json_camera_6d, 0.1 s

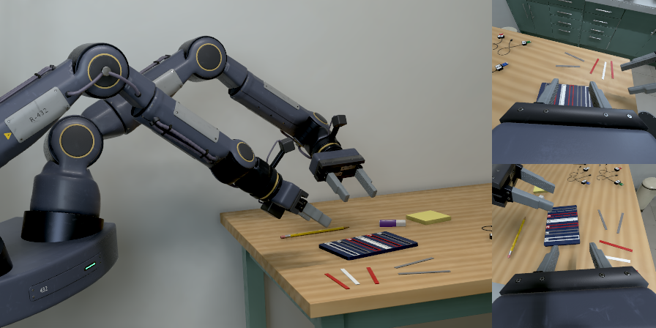R 140 107 1644, 74 50 45, 44 13 -89, 60. L 240 62 1747, 40 63 -67, -89 12 -43, 60. Camera 500, -5 -98 -18
{"right": {"position": [0.140, 0.107, 1.644], "rotation": [0.502, -0.856, 0.123, 0.443, 0.133, -0.886], "gripper": 0.060}, "left": {"position": [0.240, 0.062, 1.747], "rotation": [0.192, -0.769, -0.610, -0.894, 0.118, -0.431], "gripper": 0.060}}

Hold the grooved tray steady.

{"done": true}
